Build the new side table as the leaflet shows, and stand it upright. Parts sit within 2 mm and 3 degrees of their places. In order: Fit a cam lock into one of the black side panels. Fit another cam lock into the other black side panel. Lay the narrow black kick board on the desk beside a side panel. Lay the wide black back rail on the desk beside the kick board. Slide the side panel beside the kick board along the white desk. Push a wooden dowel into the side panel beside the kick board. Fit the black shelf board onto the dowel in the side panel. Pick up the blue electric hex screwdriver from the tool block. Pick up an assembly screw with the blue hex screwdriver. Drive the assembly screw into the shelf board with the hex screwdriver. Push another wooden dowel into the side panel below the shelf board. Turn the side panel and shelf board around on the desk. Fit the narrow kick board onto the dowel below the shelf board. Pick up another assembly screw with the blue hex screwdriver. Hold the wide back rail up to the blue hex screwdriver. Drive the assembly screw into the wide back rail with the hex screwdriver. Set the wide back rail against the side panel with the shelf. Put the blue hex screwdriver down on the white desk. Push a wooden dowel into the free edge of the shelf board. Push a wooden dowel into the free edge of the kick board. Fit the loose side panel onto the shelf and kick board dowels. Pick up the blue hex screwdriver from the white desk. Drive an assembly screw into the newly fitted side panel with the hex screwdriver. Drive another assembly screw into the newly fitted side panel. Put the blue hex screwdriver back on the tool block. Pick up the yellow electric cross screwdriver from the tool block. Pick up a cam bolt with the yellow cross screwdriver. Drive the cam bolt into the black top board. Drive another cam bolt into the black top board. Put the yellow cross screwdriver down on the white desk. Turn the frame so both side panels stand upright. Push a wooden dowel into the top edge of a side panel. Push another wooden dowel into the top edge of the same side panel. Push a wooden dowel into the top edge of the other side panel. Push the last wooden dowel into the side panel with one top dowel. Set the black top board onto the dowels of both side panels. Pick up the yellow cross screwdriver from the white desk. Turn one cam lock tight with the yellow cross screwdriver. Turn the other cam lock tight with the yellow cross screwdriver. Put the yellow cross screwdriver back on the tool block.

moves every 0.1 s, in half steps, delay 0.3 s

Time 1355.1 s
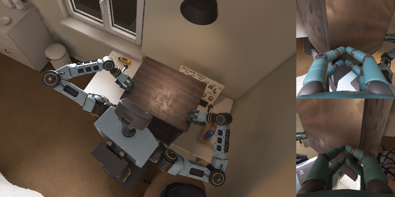C566 R587779338441575529567566466000t518493632i519506630m481507629r481493632e610771254 L495778384559575470568434468000t518508631i519493630m481489628r481507631e392738371

Ri500498498m500500499r500508496 Lt500499500
Ri500499499 L500506497t500503500i500493502m500497503
R496516498t500504498i500499499 L499514498t500495497i500504498m500503499r500489495
R496524498r500507497 L499522498t500479487i500525483m500524485r500468478
R496530498 L500524500t500468474i500538463m500537466r500456456
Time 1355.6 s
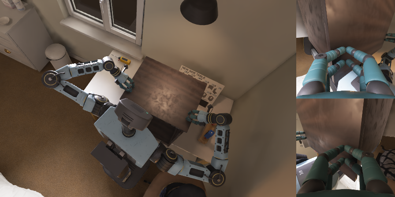C566 R587779338441575530567566466000t518492632i519504630m481504629r481493632e610771254 L495779384558576470568434467000t518508631i519493629m481492628r481509631e392738371

R496530498t500504498i500501500m500502501r500507497 Lt500473480i500532472m500531474r500461464
R496526501 L504514499t500479485i500523482m500521484r500467473
Rt500505498i500505503m500506504r500508497 Lt501484490i500514490m500513492r500474481
Ri500506503m500508504 L504512499t501490494i500506496m500504497r500482488
Lt500496498i500497501m500495502r500491495
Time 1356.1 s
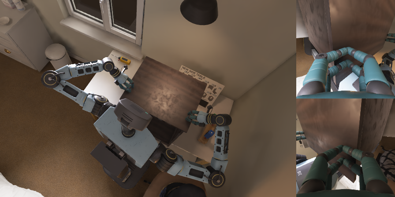C566 R587781338441575530567566467000t518489632i519499626m481500625r481491632e610771253 L495781384559576471568435467000t518507629i519499624m481499623r481505630e392738371

Rt500505498i500507503 Lt500503502i500488506m500486506r500501500
Rm500509504 Li500488506m500486506r500501500
Rr500508496 Li500488505
Ri500508504r500508497
Lt500485491i500508494m500506496r500478486
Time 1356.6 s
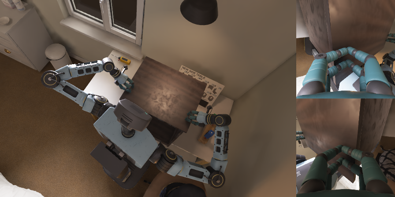C566 R587781337442576530568565466000t518489632i519498625m481498624r481490633e610771253 L495781383558576471569435467000t518509630i519499623m481498623r481508630e393738372

Rt500504498m500510504r500507497 Lt500471479i500525478m500523480r500462465
Lt500468471i500532466m500530468r500458451
Ri500508503 Lt500473478i500527474m500525476r500462460
Rt500504499 Lt500478484i500521482m500519483r500467470
Ri500509504 Lt500483490i500514489m500512490r500473479
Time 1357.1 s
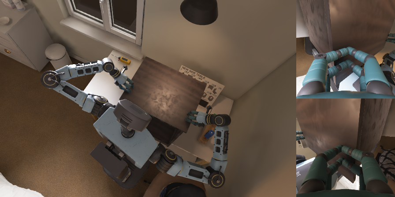C566 R586781337442576530568565466000t518489632i519499625m481499624r481490633e610771253 L494781383558576471569435467000t519507628i519500621m481499621r481506629e392738372

Rm500510505r500506498 Lt500489494i500507495m500505495r500480486
Ri500509504 Lt500494498i500499500m500497501r500488493
Rt500503499 Lt500500501i500492505m500489505r500497499
Lt500505504i500486508m500483508r500505504
Rm500511505 Lt500504503r500504503
hold
Rr500506498 Lt500483490i500510494m500507496r500477484
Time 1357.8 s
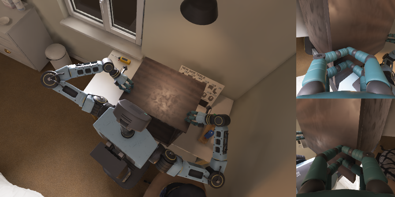C566 R586781337442576530568565466000t518489632i519499624m481499623r481490632e610771253 L494781383558576471569435467000t519508628i519499620m481497620r481506628e393738372

Rm500511505 Lt500469478i500527478m500525481r500460463
Lt500468472i500532467m500530471r500459453
Lt500475480i500526476m500524479r500465464
Rm500511505r500505498 Lt500480486i500520484m500518486r500470474
Ri500510504 Lt500485491i500513490m500511492r500477482
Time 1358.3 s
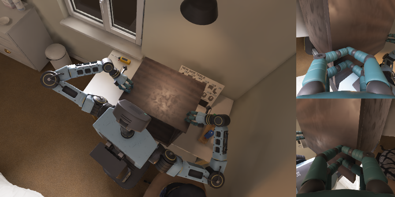C566 R585781337442576529568565466000t518489632i519499624m481499623r481490632e610771253 L494781383558576471569435467000t519507628i519499621m481498620r481505628e393738372

Lt500491496i500506497m500504498r500484490
Lt500496499i500498501m500496502r500492496
Lt500502502i500490505m500487506r500501501
Lt500505503i500486507m500483508r500505503
Rt500502499m500512505 Lm500484508
Lt500494497i500498502m500496503r500491495
Lt500477485i500519487m500517489r500469476
Lt500467472i500532468m500530472r500459454
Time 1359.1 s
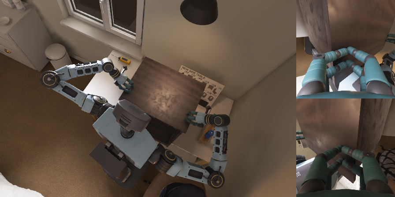C566 R585781337442576529568565466000t518489632i519499623m481499623r481490632e610771253 L494781383558576471569435467000t519511631i519497622m481496621r481509630e393738372

Lt500472477i500529473m500526476r500463460
L512510505t500478484i500523481m500520483r500468470
Lt500483489i500517487m500514489r500474479
Lt500488494i500510494m500507496r500481487
Lt500494498i500502499m500499501r500488494
Lt500499501i500494504m500492505r500496499
Lt500505503i500486507m500483508r500505504
Lt500504503i500486507
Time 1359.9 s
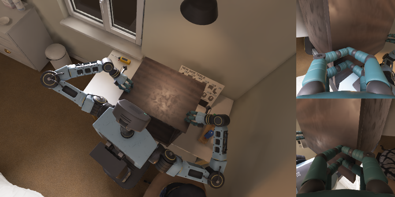C566 R585781337442576529568565466000t518488631i519499623m481499622r481490632e610771253 L494781383558576471569435467000t519508628i519499620m481498619r481505627e393738372

hold
Lt500487493i500506497m500504499r500481489
R509522508 L511516507493500501500t500472480i500525481m500523484r500462467
R509524508 L511516507487500503500t500467472i500533467m500531471r500459452
R509526508 L514518507482500507500t500474480i500527476m500526479r500464463
L514518507481500508500t500479486i500521484m500520486r500470473
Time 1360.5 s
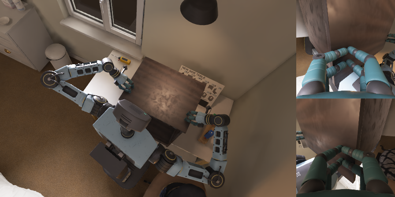C566 R585781337442576529568565466000t518488631i519499623m481499622r481490632e610771253 L494781383558576471569435467000t519509630i519498622m481496621r481506630e393738372

R508528509 L515522506484500506500t500484490i500513490m500513491r500476481
R508530509t500503499 L514524504t500479487i500516488m500517489r500472477
Rt500507498i500506505m500508506r500510496 L514526504t500467474i500528473m500531472r500460455
R509532511t500508498i500505505r500511496 Lt500466475i500526478m500530475r500461458
R509530511i500505505m500507506r500513495 Lt500468479i500524483m500528480r500463464
